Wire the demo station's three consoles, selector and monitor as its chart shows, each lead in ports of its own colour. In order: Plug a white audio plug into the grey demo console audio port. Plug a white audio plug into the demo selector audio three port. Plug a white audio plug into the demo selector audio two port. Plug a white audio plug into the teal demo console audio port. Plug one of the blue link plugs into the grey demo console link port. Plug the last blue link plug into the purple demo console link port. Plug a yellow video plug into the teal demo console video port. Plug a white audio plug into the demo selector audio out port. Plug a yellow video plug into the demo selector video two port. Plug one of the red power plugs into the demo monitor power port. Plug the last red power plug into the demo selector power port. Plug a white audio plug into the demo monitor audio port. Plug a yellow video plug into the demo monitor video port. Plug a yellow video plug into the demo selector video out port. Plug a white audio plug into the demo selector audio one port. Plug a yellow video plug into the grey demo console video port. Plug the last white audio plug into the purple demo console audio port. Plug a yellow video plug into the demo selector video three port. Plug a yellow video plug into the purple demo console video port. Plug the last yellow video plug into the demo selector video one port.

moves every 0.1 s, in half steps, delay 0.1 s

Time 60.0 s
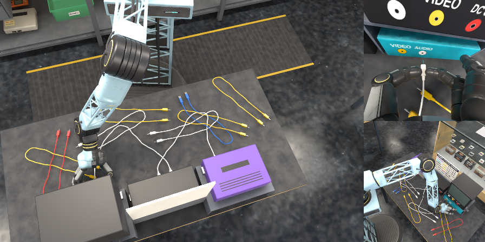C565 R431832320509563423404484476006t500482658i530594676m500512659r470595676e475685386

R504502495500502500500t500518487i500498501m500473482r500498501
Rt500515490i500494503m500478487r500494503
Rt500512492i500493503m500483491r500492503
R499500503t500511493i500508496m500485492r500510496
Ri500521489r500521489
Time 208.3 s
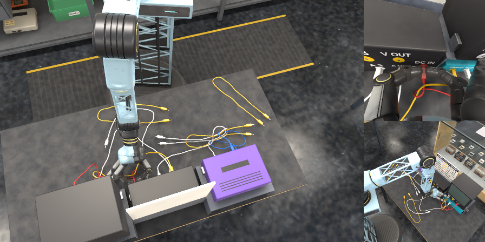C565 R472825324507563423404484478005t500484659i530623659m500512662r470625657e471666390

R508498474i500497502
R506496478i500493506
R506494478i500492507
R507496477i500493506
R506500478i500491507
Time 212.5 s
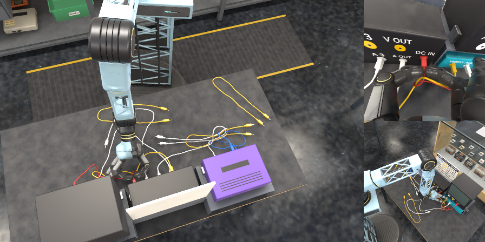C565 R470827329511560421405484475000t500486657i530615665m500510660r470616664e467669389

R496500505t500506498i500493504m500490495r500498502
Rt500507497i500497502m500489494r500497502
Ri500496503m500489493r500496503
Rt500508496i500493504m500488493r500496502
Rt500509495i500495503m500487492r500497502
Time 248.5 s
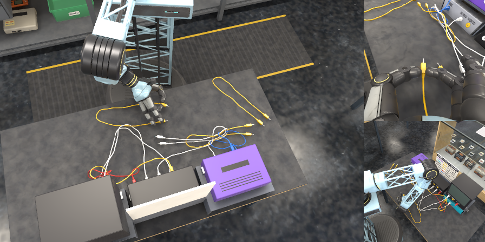C565 R500829420572562470473485405007t500482657i530597675m500512659r470598676e459685387

Ri500497501r500500499
Rr500498500
Rr500497501
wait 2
R490490492500502500500
R476478479
R455474463500506500500
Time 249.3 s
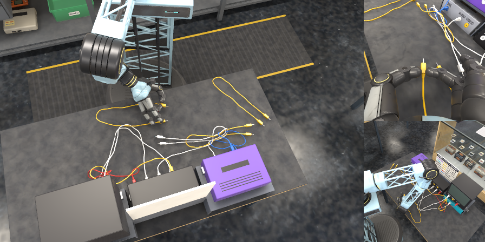C565 R499828418572562469472485405007t500482657i530594677m500512659r470595676e458684387

R437474448500512500500
R421470433502518499500e462444518
R410468421502522499500e459442521
R405468417502526499500t500509495m500485492e456444523
R405468417502530499500t500512493m500482489e459446524
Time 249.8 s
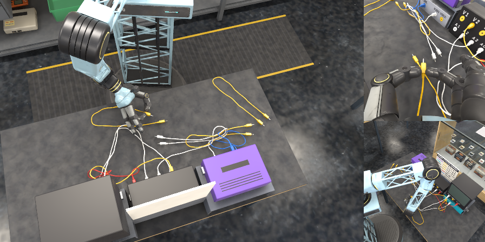C565 R479820401567563460459487410007t500482657i530594677m500512659r470595676e448670391

R405468417502534499500t500514492m500479486e461450525
R406468418502536499500t500516490m500476483e466452525
R406468418502536499500t500518489m500473481e476456523
R406468418502536499500t500519487m500470478e476458523
R407468416502536499500e483460522
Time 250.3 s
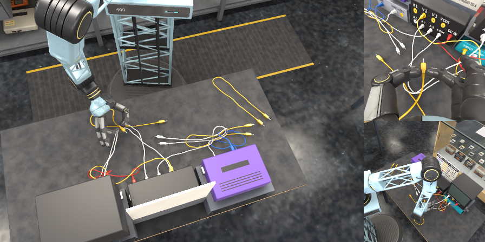C565 R453811378553563443433490427006t500482657i530594677m500512659r470595676e438656398

R405466417502536499500t500521486m500468477
R407468416502536499500
R410470414502536499500
R427480403502534499500e510490501
R452492389502530499500
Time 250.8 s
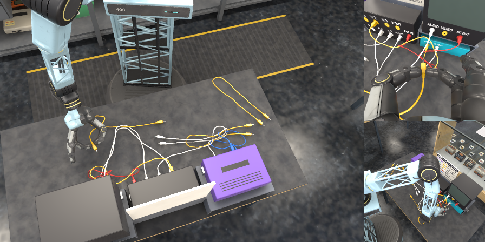C565 R427802354534564431413494452006t500483657i530594677m500512659r470595676e432646405

R491512385501526502500
R520526391501524502500
R530530413500518500500e548538467
R529526434500512500500
R521522453499508503500
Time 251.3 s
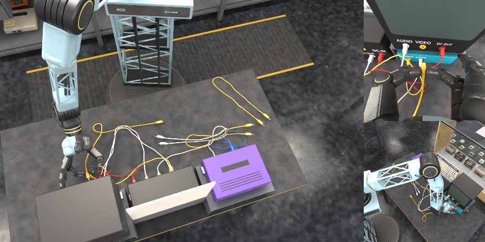C565 R426806327520564426405496470006t500483657i530594677m500512659r470595676e439650400

R518518467499504503500
R512514484
Rt500520487m500470478r500499500
Rt500517490i500496501m500474483r500496502
Rt500514492i500493503m500479487r500492503
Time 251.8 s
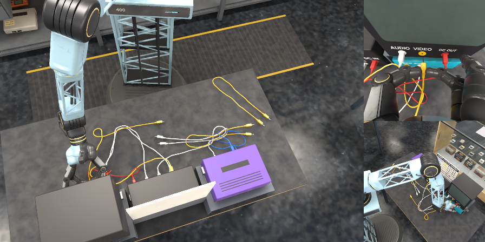C565 R429809320518564426404495473006t500483657i530594677m500512659r470594676e443654398

Rt500511494m500483491r500494502
Rt500510494i500499500m500484491r500499500
Ri500503499r500504499
Ri500517492r500515494
Ri500521489r500521489
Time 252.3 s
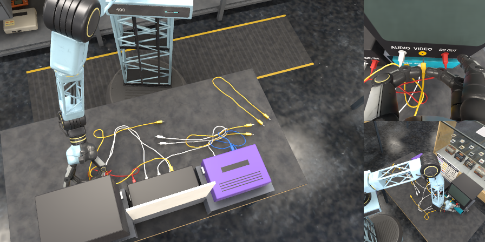C565 R429809320518564426404495473006t500482658i530590678m500512660r470591678e443654398

Ri500521488r500520488
Ri500520487r500520487
Ri500515489r500516488
Ri500513490r500512491
Rr500508493
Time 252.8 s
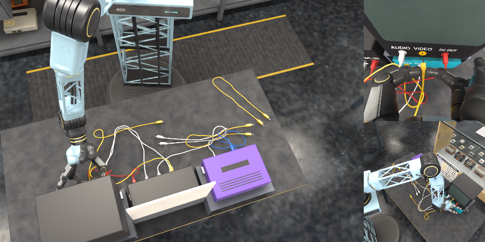C565 R429809320518564426404495473006t500482658i530620660m500512660r470620660e443654398

hold
hold
hold
R505500493
R510500485499502498500
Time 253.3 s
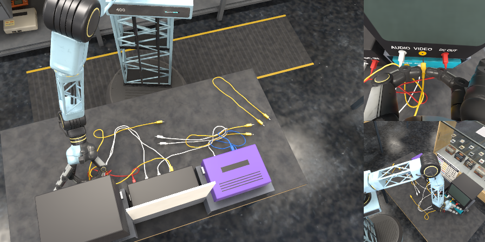C565 R429809320518564426404495473006t500482658i530626656m500512660r470624658e443654398

R510500485
R505502493
R501502495498500501500
R501504495
R503504494
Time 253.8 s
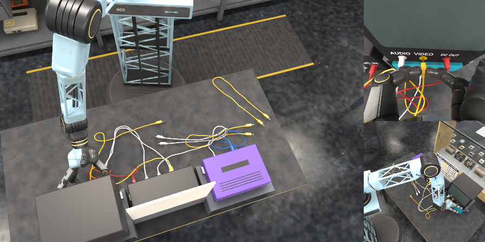C565 R431809316517564425404495473006t500482658i530626656m500512660r470624658e444655397

R505502493
R504500491
R503500489
R504502491
hold
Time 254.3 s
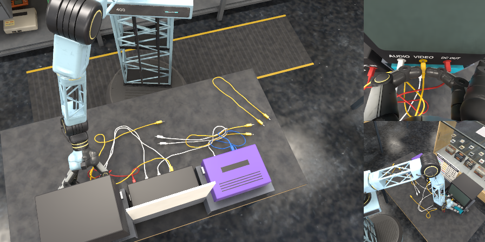C565 R431810314517564425404495473006t500482657i530626656m500512660r470624658e445656397

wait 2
R503502494
R504502491
R505504485
R508504482
R508504482
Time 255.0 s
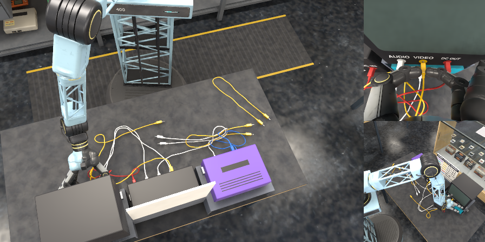C565 R431810314518564425404495473006t500482657i530626656m500512659r470624658e444656396

R508502482
hold
R509504483
R507502489e516514491
R506502494
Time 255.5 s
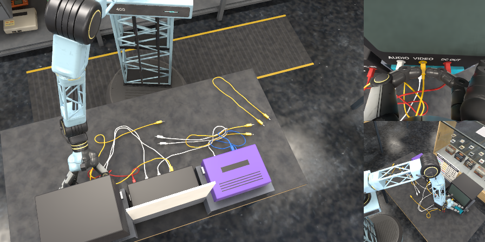C565 R431810313518564425404495473006t500482657i530626656m500512659r470624658e444656397

R503502498
R502500499
hold
hold
R504502500500502500500t500508496m500488494r500502498
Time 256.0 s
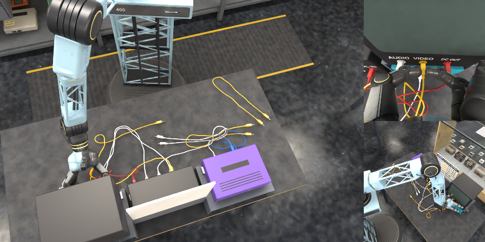C565 R431809313518564425404495473006t500482657i530626656m500512659r470624658e445656396

Rt500503499m500495498r500501499
Rt500499500m500499500r500501500
R503502501m500501500
R499504510497500499500t500498500r500501499
R496508521493500500500t500498500
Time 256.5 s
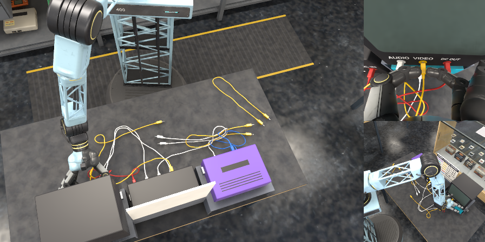C565 R431809314517564425404495474009t500481657i530626656m500513660r470623658e445656396

R493510527492502498500t500497500m500501499
R491508528492502498500r500499501
R494504517t500499500m500503500
R498504508497500499500t500501501i500499501
Rt500502501m500502501r500500499
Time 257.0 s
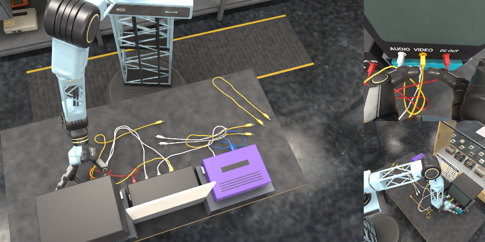C565 R430811319518559421403495475013t500479657i530626656m500515659r470624657e443658396

hold
Rr500501499
Rt500502500m500499500
R501500502500502500500t500505500m500495500
hold
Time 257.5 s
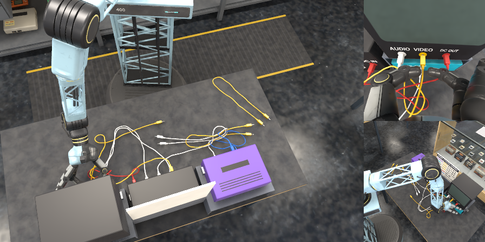C565 R430811318518559421403495475011t500481658i530625657m500516660r470625656e442659396

Rt500504500m500495500
R500500500t500504500m500495500
R501498495504498502500t500504500m500495500
R503496489506498503500t500499500m500495500
R506498483t500500499m500499499
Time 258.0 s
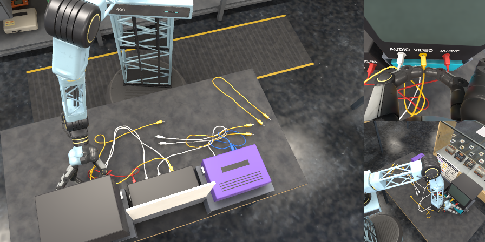C565 R430811318517560422403494475001t500486658i530625657m500510660r470625657e443658396

R508500479502500499500t500503498i500498502m500495497r500497503
R509500476i500496504r500494506
R506498478i500495505m500494498r500493506e514512492
Rt500504500i500494505r500495504e514512492
R505500485t500505499i500495504m500493497r500497502
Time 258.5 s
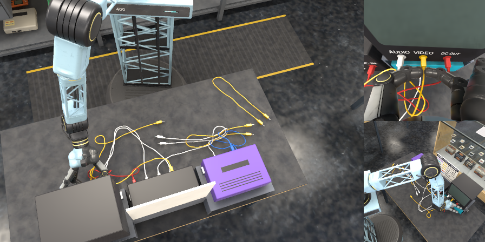C565 R431811316517562423404495474001t500485656i530621660m500510659r470618663e444658396

R500500493i500496503m500492497
R498498501t500506499m500491497r500501499
R498498504t500506498i500499500m500491496r500502499
R499498505t500507497m500490495r500502499
hold
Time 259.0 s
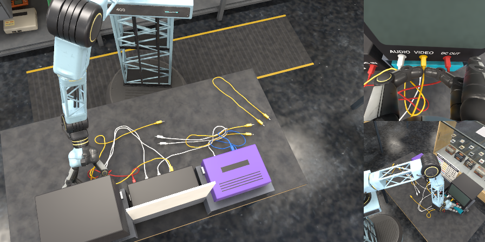C565 R431811317517562423404495474000t500486658i530610669m500509660r470612667e445657396

Rt500508496i500503498m500488493r500499501
Ri500503498r500498501
Rt500509495i500502498m500487492r500498501
hold
Ri500501499m500486492r500495503
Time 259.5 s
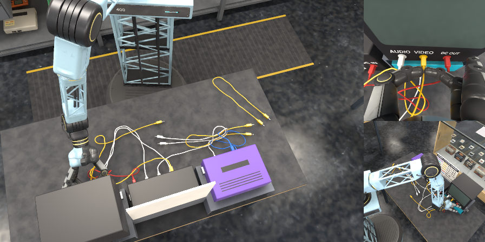C565 R431810317517562423403495474000t500486658i530608670m500509660r470610668e444657396

Rt500507496i500506496m500489493r500497502
R498500504500502500500t500498499i500514490m500500497r500506496
Rt500490500i500512492m500512499r500513490
R499500503500500500500t500487501i500514489m500516500r500512491
R500492512t500489501i500510492m500515502r500510491
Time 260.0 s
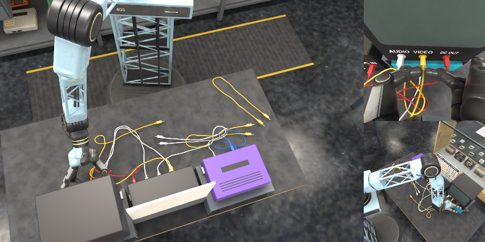C565 R430810317517562423403495475009t500482658i530616665m500513658r470616664e445657396

R498482524500498500500t500494500m500508501r500507494
R498476545498492501500
R503478568498482501500
R513490590500472500500e477490511
R526504608499460503500e474504506
